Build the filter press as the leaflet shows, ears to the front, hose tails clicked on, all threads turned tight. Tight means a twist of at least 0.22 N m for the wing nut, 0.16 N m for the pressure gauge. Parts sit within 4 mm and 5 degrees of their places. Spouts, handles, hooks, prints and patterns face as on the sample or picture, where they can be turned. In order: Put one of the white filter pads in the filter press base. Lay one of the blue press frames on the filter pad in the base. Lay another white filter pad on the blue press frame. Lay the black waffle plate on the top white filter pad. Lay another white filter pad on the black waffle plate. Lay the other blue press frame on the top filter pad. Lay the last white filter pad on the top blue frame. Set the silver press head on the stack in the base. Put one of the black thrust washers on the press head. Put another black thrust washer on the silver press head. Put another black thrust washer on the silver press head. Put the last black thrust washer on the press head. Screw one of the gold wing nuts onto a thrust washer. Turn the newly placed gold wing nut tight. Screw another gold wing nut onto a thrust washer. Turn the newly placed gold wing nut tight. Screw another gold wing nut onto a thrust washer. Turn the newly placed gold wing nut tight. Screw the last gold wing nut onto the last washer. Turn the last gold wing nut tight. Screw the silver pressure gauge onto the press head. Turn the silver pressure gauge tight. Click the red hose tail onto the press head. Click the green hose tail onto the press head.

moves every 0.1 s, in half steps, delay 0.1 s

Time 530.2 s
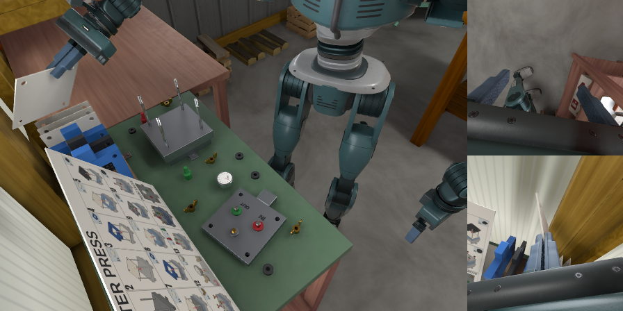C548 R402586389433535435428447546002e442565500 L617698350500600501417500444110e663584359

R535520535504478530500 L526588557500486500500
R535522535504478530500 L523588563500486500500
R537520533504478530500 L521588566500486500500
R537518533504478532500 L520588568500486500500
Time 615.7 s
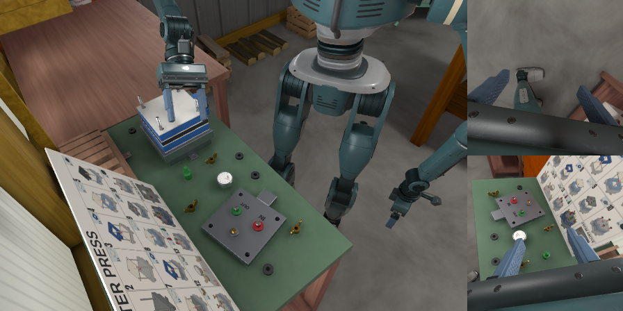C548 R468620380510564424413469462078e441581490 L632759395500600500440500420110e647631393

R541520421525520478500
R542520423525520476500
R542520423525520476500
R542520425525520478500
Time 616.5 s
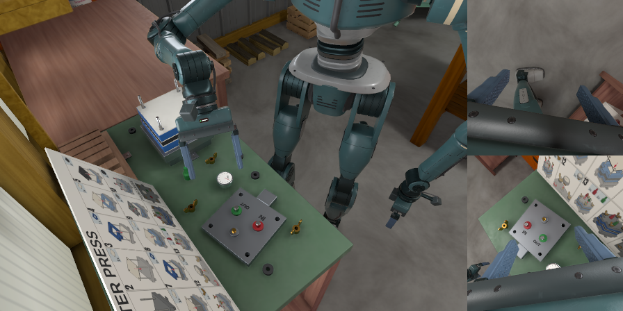C548 R486629347516583447401511487092e452602441 L632759395500600500440500420110e647631393

R542518427523522479500
R538520440524522482500
R528524458523524489500
R519528479522526495500
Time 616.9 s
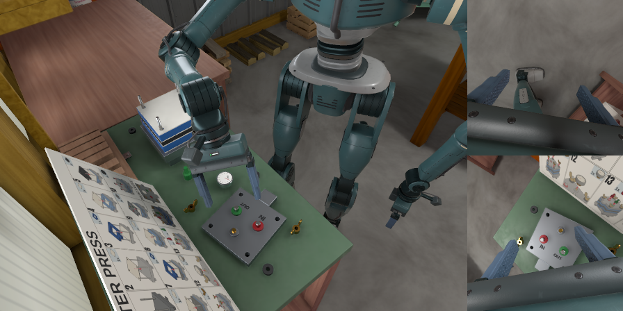C548 R494633332521589460404526506092e463600424 L632759395500600500440500420110e647631393

R512532498522528499500
R508534513523530503500
R505538522525530507500
R504538526525530509500
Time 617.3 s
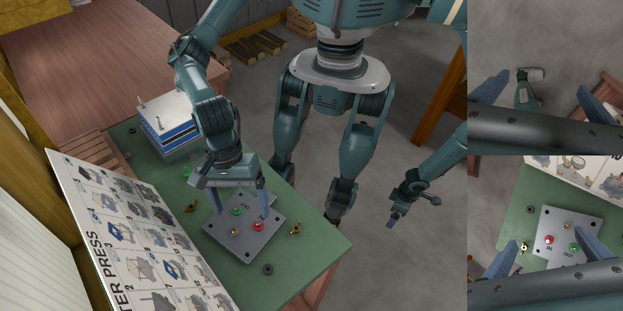C548 R496640333514595471407523530092e468601419 L632759395500600500440500420110e647631393

R503536524525528509500
R503536524525528507500
R505534523523526507500
R505530522521524505500
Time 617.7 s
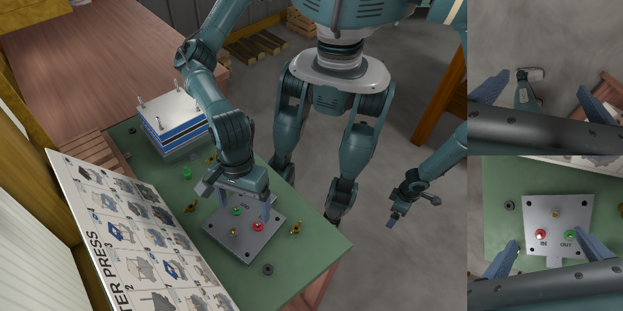C548 R497648338504599487415510552092e473601415 L632759395500600500440500420110e647631393

R505524518517520506500
R504520514513516504500
R503512510508510503500
R501506504504506501500
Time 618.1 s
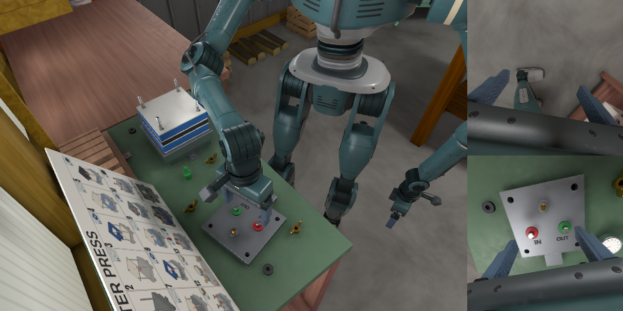C548 R498653341500600498423501564092e476602414 L632759395500600500440500420110e647631393

R500502502
hold
hold
hold
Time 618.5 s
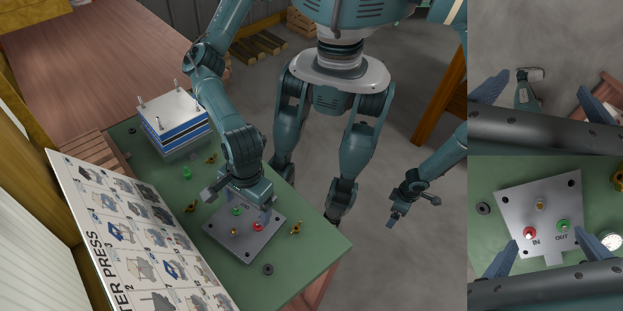C548 R498653342499600500424500565092e476602414 L632759395500600500440500420110e647631393

R500506500
R498512500502500500500
R498520502
R498526502
R500530502
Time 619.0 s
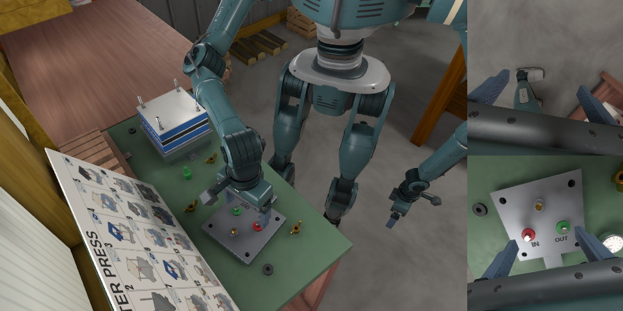C548 R498656342500600501424499565092e477603414 L632759395500600500440500420110e647631393

R500526500
R500518500
R500510500
hold
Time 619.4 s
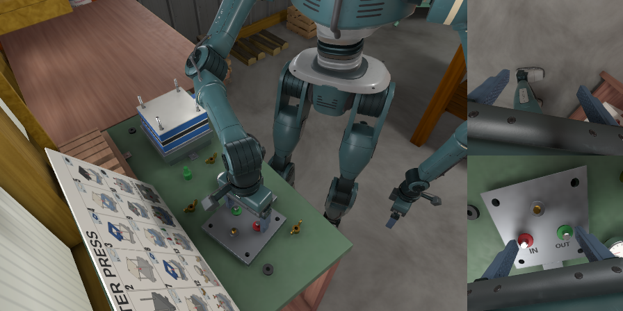C548 R498661342500600500424499565092e478604414 L632759395500600500440500420110e647631393

hold
R500500500500500500460
R500500500500500500460
R500500500500500500460
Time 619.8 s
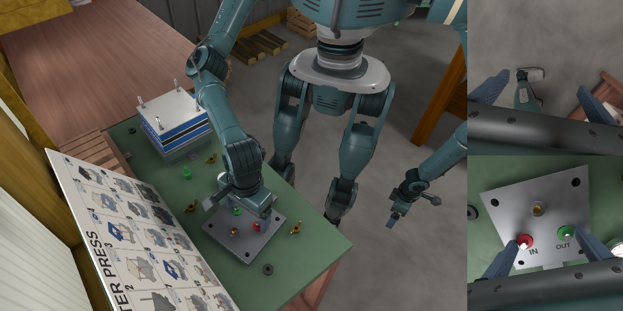C548 R498661342500600500424499565085e478604414 L632759395500600500440500420110e647631393

R500500500500500500460
R500500500500500500490
R500500500500500500490
R500498500500500500490
R500492500
R498484500
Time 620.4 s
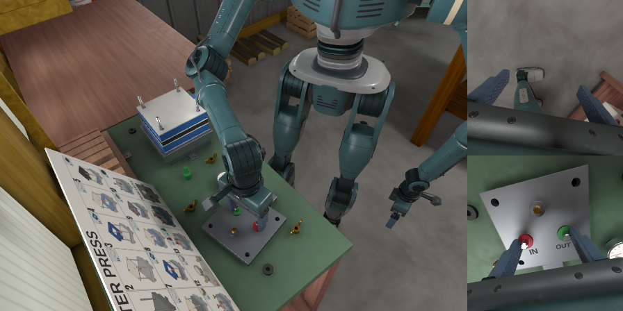C548 R498661342500600500424499565078e477604414 L632759395500600500440500420110e647631393

R497466505
R493446509500502500500
R479428525500504500500
R466420543498506500500
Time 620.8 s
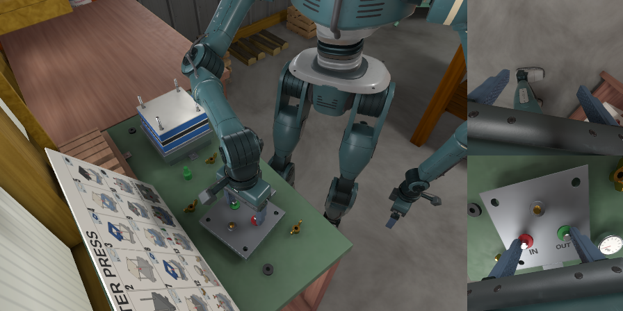C548 R496653345500600501425499566078e473602416 L632759395500600501440500420110e648631393

R455418555498506500500
R454422561500506500500e433474544
R452420561500508500500e426450545
R450418564500508500500e422430547
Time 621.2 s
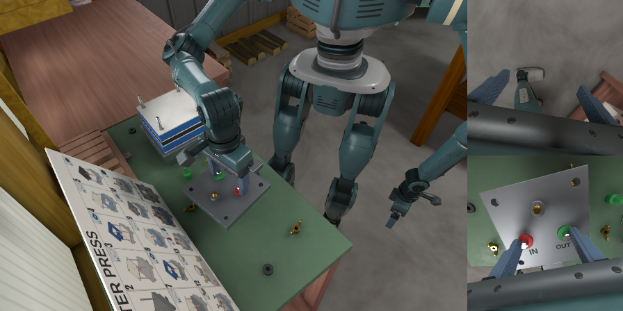C548 R487637357500600501428500570078e459597425 L632759395500600501440500420110e648631393

R450420564500508500500e425418553
R453424567500506500500e433420558
R454428571500506500500e444434564
R454434577500508502500e452438571
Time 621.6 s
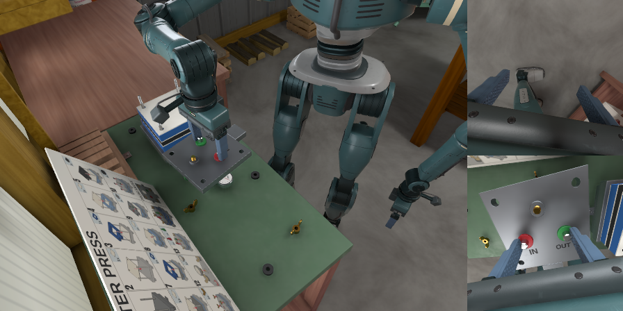C548 R477622371500600501432500573078e446582437 L632759395500600501440500420110e648631393

R455444581500508500500e457452583
R453452585500506500500e464464590
R452464590500506500500
R448474590500508500500
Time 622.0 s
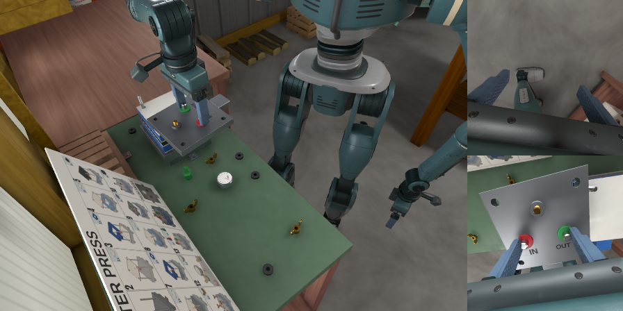C548 R467613389500600501435500576078e438574456 L632759395500600500440500420110e648631393

R448490588500508500500
R445500584500508500500
R448506578500508502500
R455504565500506502500
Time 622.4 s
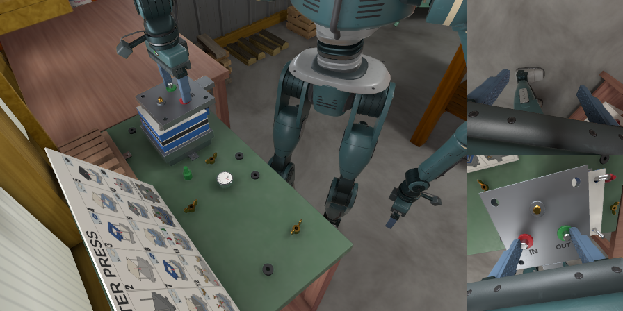C548 R456614406500600500440500580078e437571477 L632759395500600500440500420110e648631393

R467502551500504500500
R477500536500504500500
R487498520
R493496509
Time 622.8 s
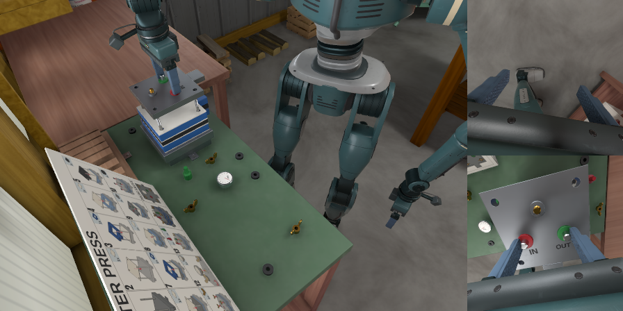C548 R451615415500600501442499581078e438569488 L632759395500600500440500420110e648631393

hold
hold
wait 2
R500498500
R500502502
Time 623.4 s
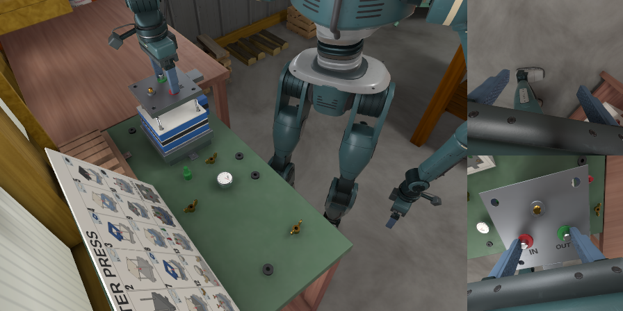C548 R450615415500600501442499581078e438569488 L632759395500600500440500420110e648631393

R500510502498500502500
R502514502
R502522502
R500528500
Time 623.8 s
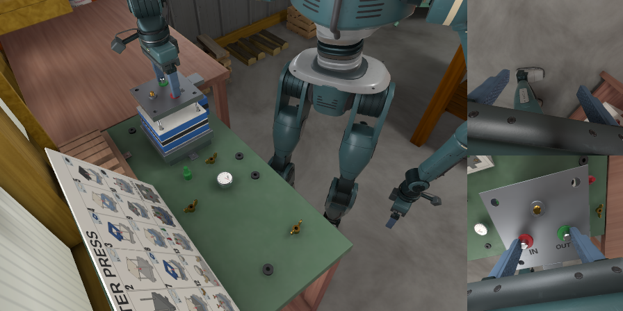C548 R450620415499600500442499581078e439569489 L632759395500600500440500420110e648631393

R500536500
R500538500
R502530502
R500518500
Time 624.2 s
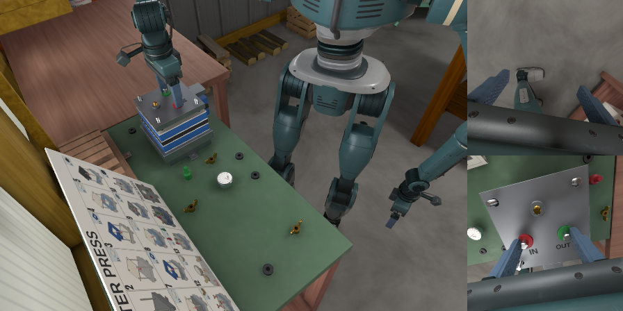C548 R450628415499600500442499581078e439571489 L632759395500600500440500420110e648631393

R500506500
R500500500
hold
hold
R500494500
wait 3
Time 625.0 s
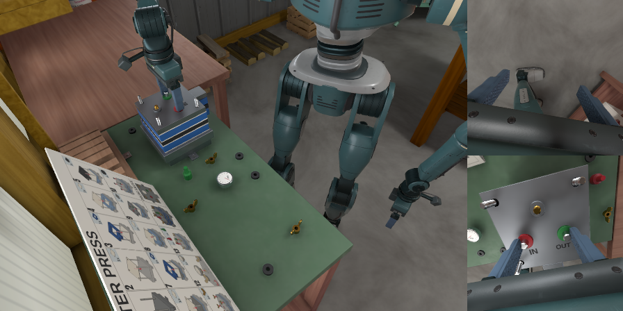C548 R450629415499600500442500581078e439571489 L632759395500600500440500420110e648631393

R500500500500500500511
hold
hold
hold
R500498500
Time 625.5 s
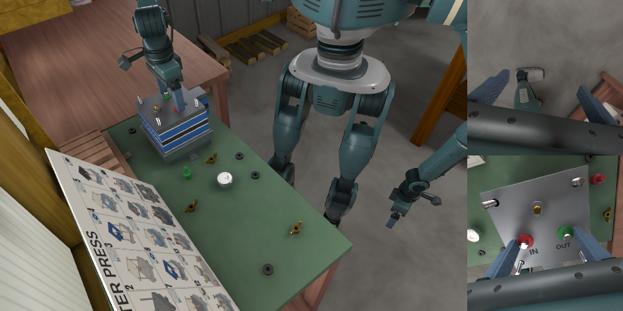C548 R450629415499600500442500581089e439571489 L632759395500600500440500420110e648631393

R502490500
R504478499
R506462499
R520454495
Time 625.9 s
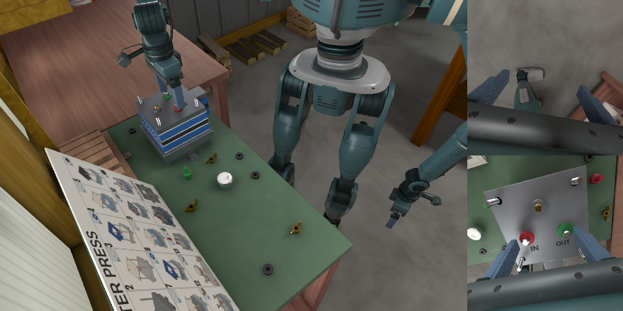C548 R451625415499600500442500581089e439570489 L632759395500600500440500420110e648631393

R546462485
R573476475500500500460
R591488469500500500460
R595498468500500500460
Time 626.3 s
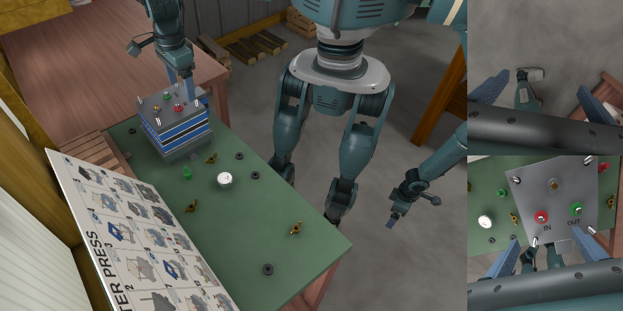C548 R464619410499600500442500581076e437573480 L632759395500600500440500420110e648631393

R589512469500500500461
R581528470
R573544474e509530432
R563558475e512532442
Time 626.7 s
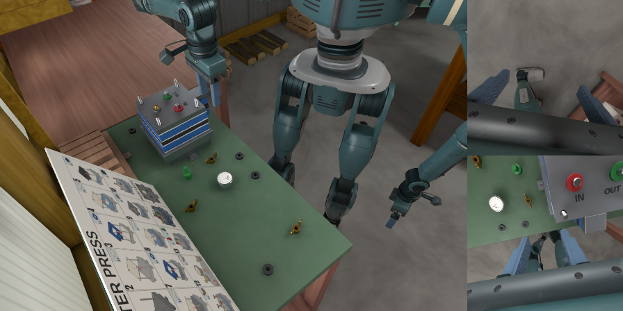C548 R482624404499600500442500581040e438579464 L632759395500600500440500420110e648631393

R551570475500500498500
R541580476
R531586475
R521586475
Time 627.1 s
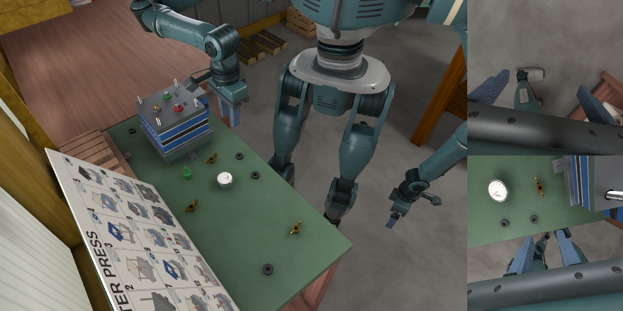C548 R491640399500600500442500581037e441588455 L632759395500600500440500420110e648631393

R515582478
R509570480
R506552487
R505534491
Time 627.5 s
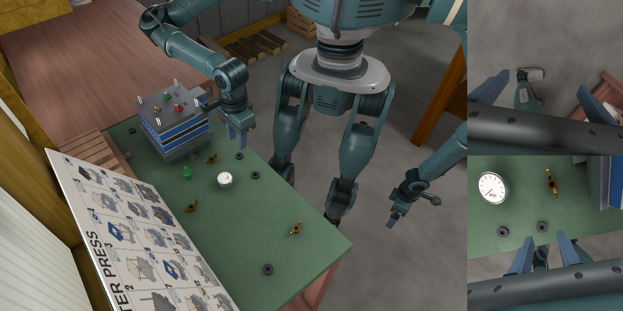C548 R493655395500600500442500581037e445595452 L632759395500600500440500420110e648631393

R503518493
R502508498
hold
R500500500
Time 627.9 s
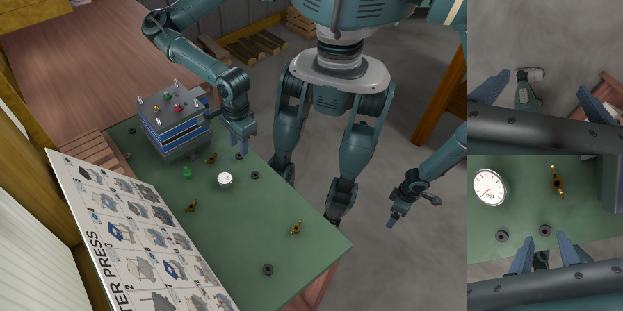C548 R494658394500600500442500581037e446597451 L632759395500600500440500420110e648631393

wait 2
R500504500
R500510500
R500518500
R500526498
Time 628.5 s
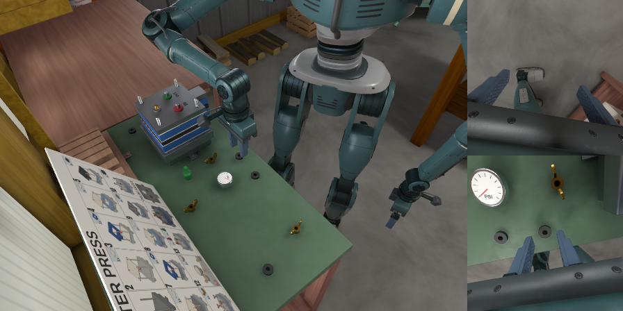C548 R494660394500600500442500581037e446597452 L632759395500600500440500420110e648631393

R500528500
R500526500
R500516500
R500508500
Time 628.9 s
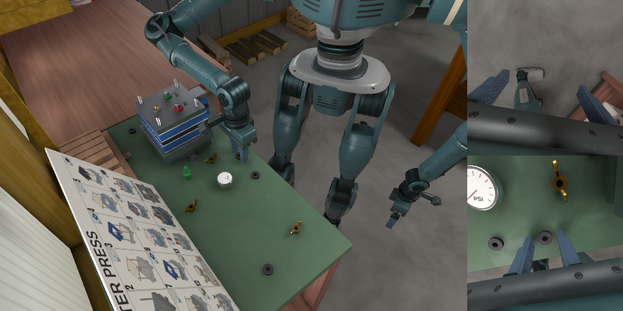C548 R494665394500600500442500581037e447599452 L632759395500600500440500420110e648631393

R500504500
hold
hold
R500500500500500500463
